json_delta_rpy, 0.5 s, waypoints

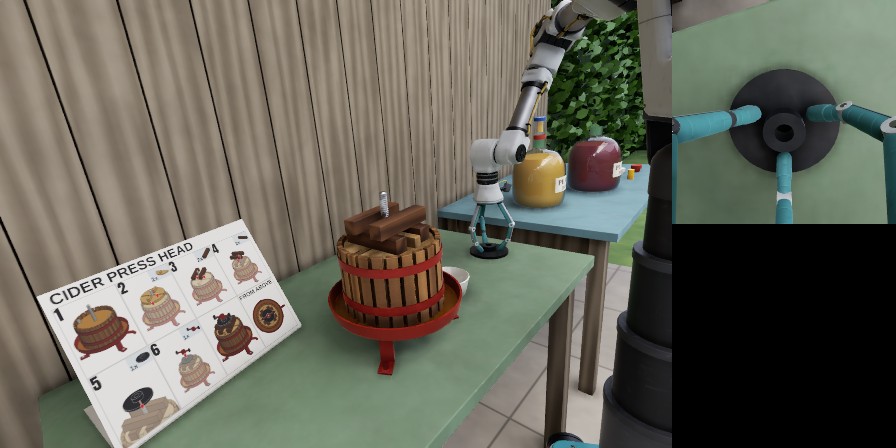R 237 -488 20, 0 0 -100, -20 98 0, 50, tips 0 -32 199, 27 15 199, -26 16 199. Base. Camera 343 640 493, 30 -90 -30, -95 -27 -14

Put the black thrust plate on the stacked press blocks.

{"arm": {"position": {"x": 0.1, "y": 0.1, "z": -0.1}, "rotation": {"roll": 0.0, "pitch": -0.1, "yaw": 0.0}, "grip": 0.23, "thumb": {"thumb_x": 0.0, "thumb_y": 6.3, "thumb_z": 0.6}, "index": {"index_x": -6.3, "index_y": -2.8, "index_z": 0.6}, "middle": {"middle_x": 5.1, "middle_y": -3.3, "middle_z": 0.4}}, "base": {"forward": 0.1, "left": -0.3, "turn_left": 0.0}}
